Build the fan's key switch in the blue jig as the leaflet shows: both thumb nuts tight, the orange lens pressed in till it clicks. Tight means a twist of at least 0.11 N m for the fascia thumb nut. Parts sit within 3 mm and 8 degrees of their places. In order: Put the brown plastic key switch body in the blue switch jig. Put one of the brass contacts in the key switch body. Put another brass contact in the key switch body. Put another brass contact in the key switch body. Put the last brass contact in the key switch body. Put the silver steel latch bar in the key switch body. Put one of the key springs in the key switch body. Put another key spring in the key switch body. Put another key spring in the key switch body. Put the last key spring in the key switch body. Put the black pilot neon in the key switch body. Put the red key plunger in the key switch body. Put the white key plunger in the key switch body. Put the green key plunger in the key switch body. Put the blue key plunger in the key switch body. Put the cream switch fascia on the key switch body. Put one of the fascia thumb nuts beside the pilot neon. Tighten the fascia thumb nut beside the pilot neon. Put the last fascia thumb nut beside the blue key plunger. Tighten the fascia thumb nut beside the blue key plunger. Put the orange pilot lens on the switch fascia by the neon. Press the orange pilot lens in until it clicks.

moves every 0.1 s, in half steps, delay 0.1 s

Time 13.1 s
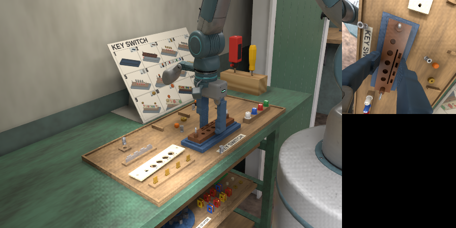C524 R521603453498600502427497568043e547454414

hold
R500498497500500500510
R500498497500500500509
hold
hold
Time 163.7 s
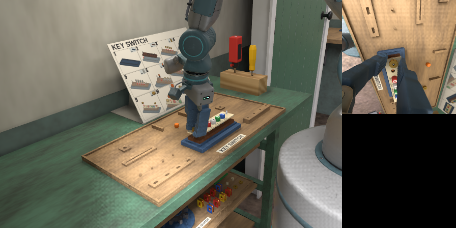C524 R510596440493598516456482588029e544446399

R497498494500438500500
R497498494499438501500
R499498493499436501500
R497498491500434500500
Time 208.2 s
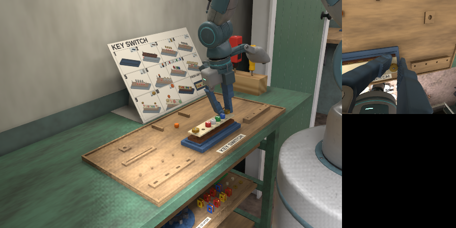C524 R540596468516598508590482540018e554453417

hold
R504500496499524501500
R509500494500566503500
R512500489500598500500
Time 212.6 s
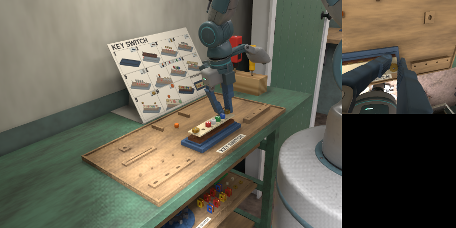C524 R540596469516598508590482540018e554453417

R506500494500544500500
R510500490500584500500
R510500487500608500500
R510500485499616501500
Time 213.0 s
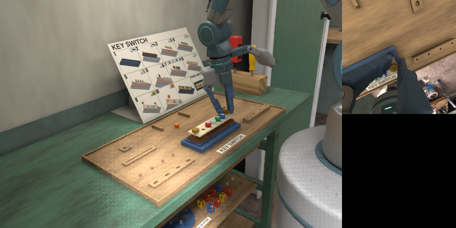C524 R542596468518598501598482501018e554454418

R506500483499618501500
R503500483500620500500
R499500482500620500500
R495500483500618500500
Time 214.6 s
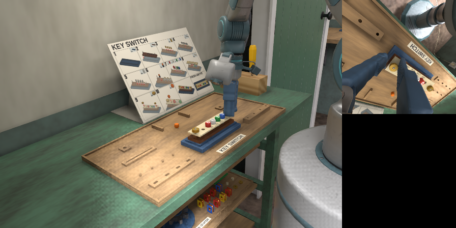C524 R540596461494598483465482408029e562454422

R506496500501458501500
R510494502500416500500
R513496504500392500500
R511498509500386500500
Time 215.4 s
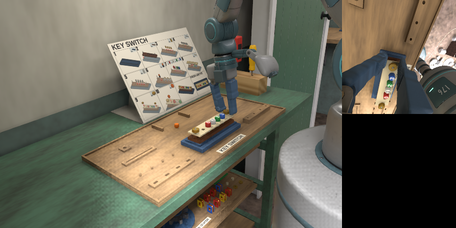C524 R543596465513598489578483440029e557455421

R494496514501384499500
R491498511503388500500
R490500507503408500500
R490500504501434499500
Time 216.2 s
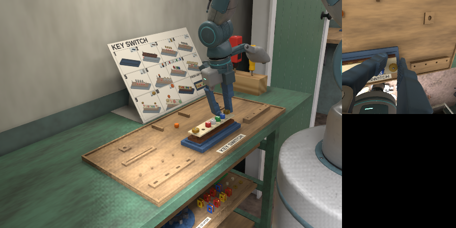C524 R540596469516598508590482541028e554453417

hold
R501500499500502500479
hold
hold
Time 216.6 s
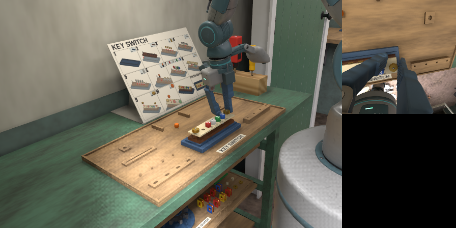C524 R540596469516598507590483541022e554453417

hold
R503498497500508500500
R507500493500544500500
R511500492500584500500
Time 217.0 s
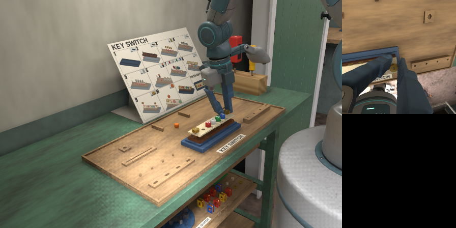C524 R540596469517598507592482535017e554453417

R512500486500608500500
R510500485500616500500
R506500483500618500500
R502500482500618500500
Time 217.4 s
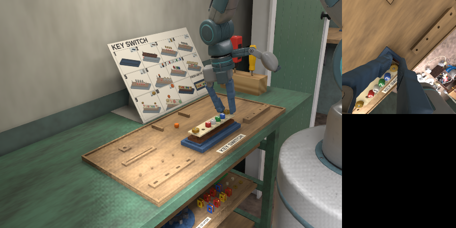C524 R543596466516598493590482459017e555454420

R499500482500618500500
R495500483499618501500
R490500484499618501500
R487500487500614500500
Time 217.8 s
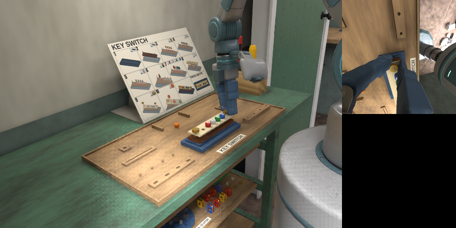C524 R542596463505598483526482405017e559455422

R489500491500594500500
R490500496500568500500
R493500498500536500500
hold
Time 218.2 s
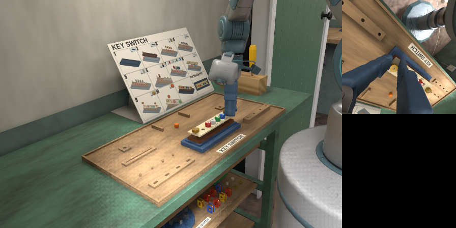C524 R541596461495598483467482407017e562454422

R497500500501502501500
hold
hold
R497500500500500500511
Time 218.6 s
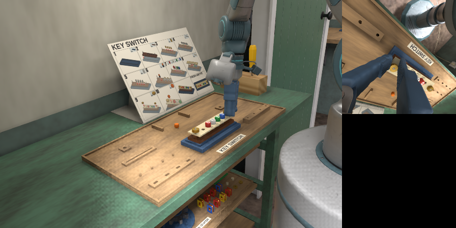C524 R541596461494598483465482408017e562454422

hold
hold
hold
R501498501501492501500
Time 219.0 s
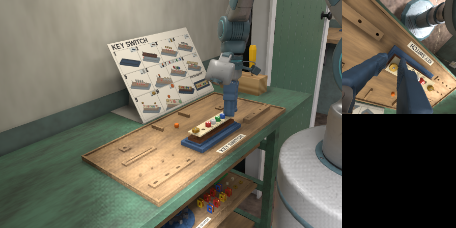C524 R540596461494598483464482408029e562454422

R504496501501456501500
R510494502500416500500
R513496504500392500500
R511498509500386500500
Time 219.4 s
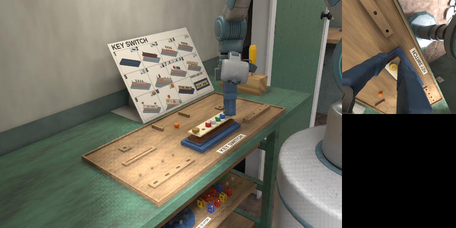C524 R541596462501598482505482402029e561454422

R510498513501384499500
R507498513501382499500
R501498513501382499500
R498498516501384499500
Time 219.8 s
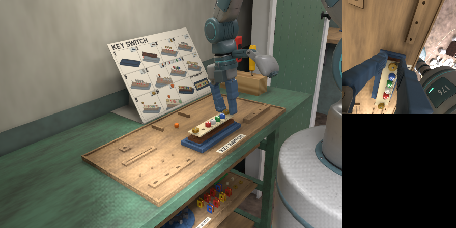C524 R543596465513598489578483440029e557455421

R495496515501384499500
R493498513501388499500
R489500508503408500500
R489500503503432500500
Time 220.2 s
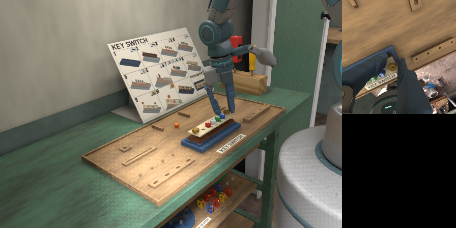C524 R542596468517598503597482518028e555453418

R493500498500464500500
R499500496500488500500
hold
hold
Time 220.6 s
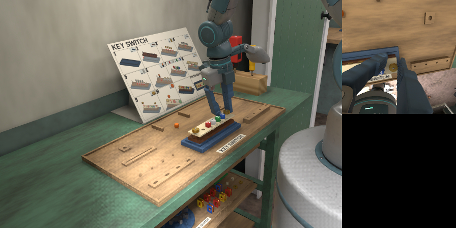C524 R540596469516598508590483541028e554453417

R503500497500502500479
hold
hold
hold
hold
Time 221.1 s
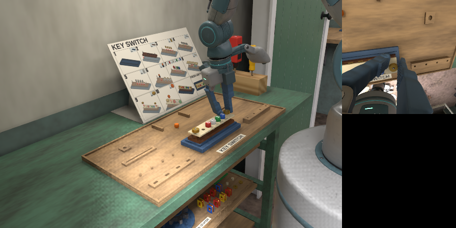C524 R540596469515599508590483541018e554453417

hold
R503498497500508500500
R507498496500544500500
R511500492500584500500
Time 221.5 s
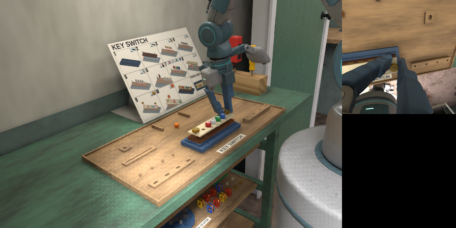C524 R540596469516598507591482539017e554453417

R510500487500608500500
R510500485500616500500
R506500483500618500500
R503500483500616500500
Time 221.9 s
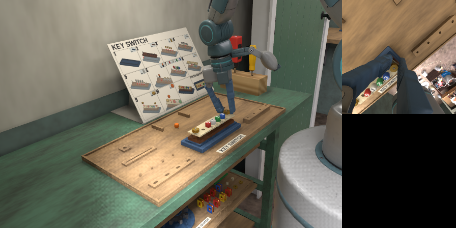C524 R542596467517598495593483468017e555454420

R497500483499616501500
R495500483499616501500
R490500484500618500500
R490500487500614500500
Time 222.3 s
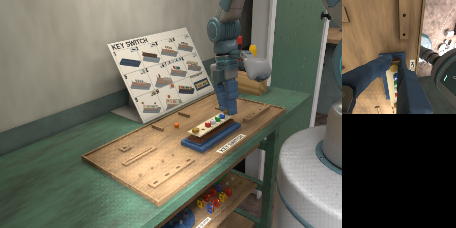C524 R543596463507598484536483408017e559455422

R489500491499592501500
R490500496499566501500
R494500497500536500500
R497500500
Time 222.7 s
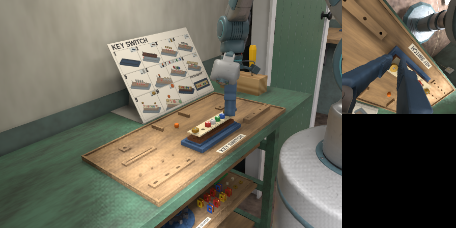C524 R541596461495598483470482406017e562454422

hold
hold
R499500501501498501511
hold
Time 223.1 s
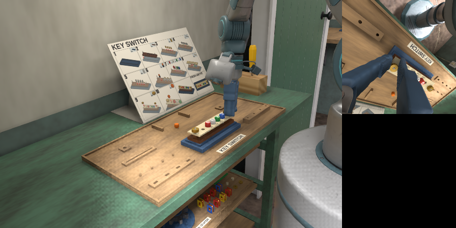C524 R540596461494598483464482408017e562454422

hold
hold
hold
hold
R503498500500476500500
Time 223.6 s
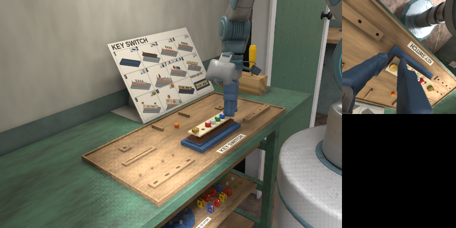C524 R540596461494598483464482408029e562454422

R507496502500434500500
R511494503501402501500
R513496507501386501500
R511496512501382499500
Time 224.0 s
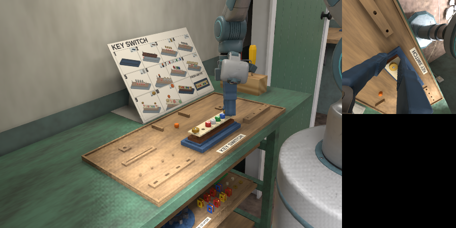C524 R541596462500598482505482402029e560454422

R508498514501384499500
R504498513501384499500
R501498516501384499500
R495496515503384500500
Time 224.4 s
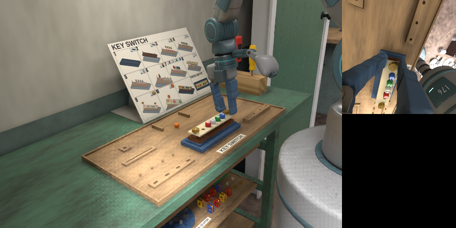C524 R543596465513598489578483440029e557455421

R494496514503384500500
R490498510501396499500
R489500505501418499500
R491500503503450500500
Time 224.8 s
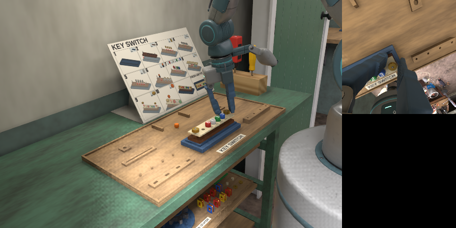C524 R542596468517598503597483518029e555453418

R496500499503480500500
hold
R501500496500500500500
hold
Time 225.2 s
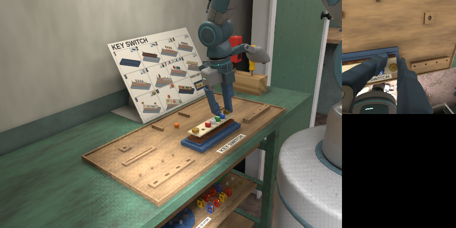C524 R540596469516598508590482540028e554453417

hold
hold
R503500497500502500480
hold
hold
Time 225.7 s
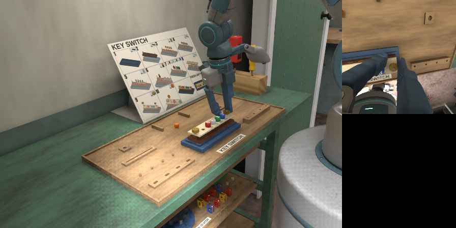C524 R540596469516598508590483541025e554453417

hold
R504498496500526500500
R509500494500566500500
R512500489500598500500
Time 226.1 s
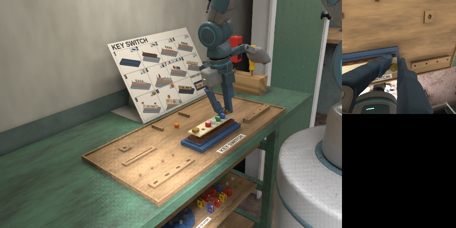C524 R541596468517598507592482534017e554453417

R512500486500612500500
R507500485499616501500
R505500485499618501500
R500500483500618500500
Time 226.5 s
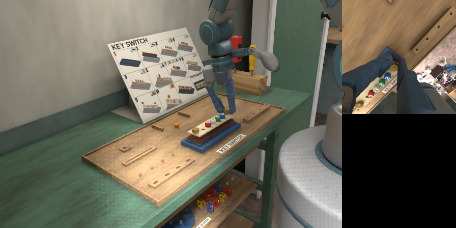C524 R543596466516598493590482459017e555455420

R497500483500618500500
R493500484500618500500
R492500486500618500500
R490500490500604500500
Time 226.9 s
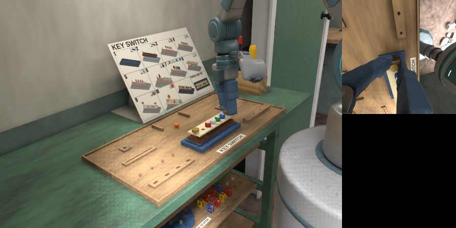C524 R542596463505598483526482405017e559455422

R490500493500580500500
R493500496500550500500
R496500499500524500500
hold
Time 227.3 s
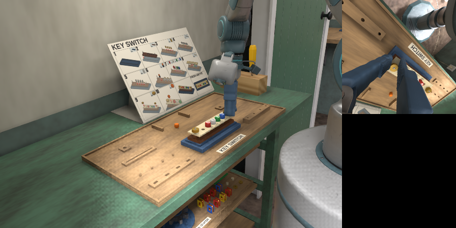C524 R540596461495598483467482407017e562454422

hold
R499500501501498501511
hold
hold
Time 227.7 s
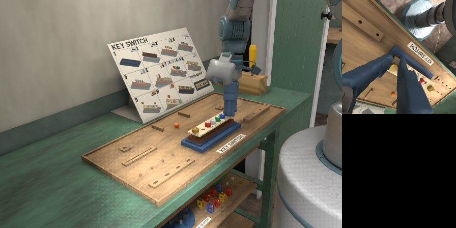C524 R540596461494598483464482408017e562454422

hold
R500498500500494500500
R503496500500464500500
R507496502501430501500
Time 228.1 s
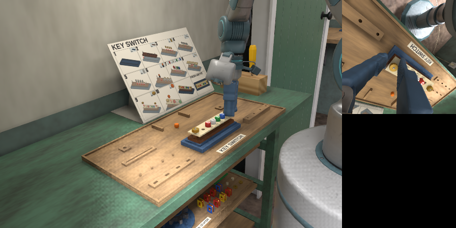C524 R540596461495598483468482407028e562454422

R507496502501410501500
R506496503500406500500
R503498503501404499500
R501498504501404499500
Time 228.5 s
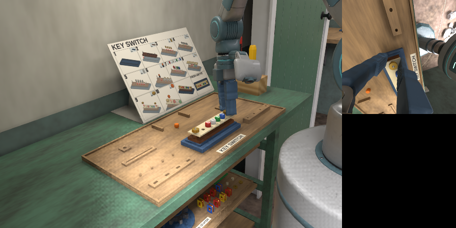C524 R542596462505598483532482407028e559454422

R503498503501404499500
R504498507500408500500
R503500509500426500500
R500502506501446499500
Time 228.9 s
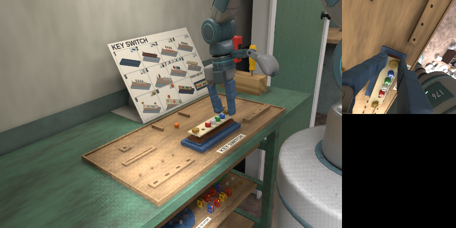C524 R542596464514599490584483449028e556454420

R499502501501472499500
hold
hold
R500502497500500500480
hold
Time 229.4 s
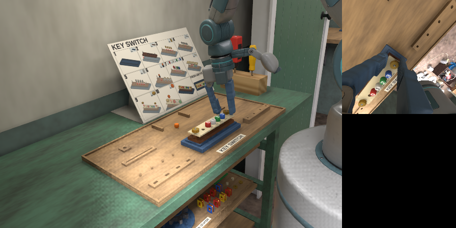C524 R542596465516599494592483465028e555454419

hold
hold
hold
hold
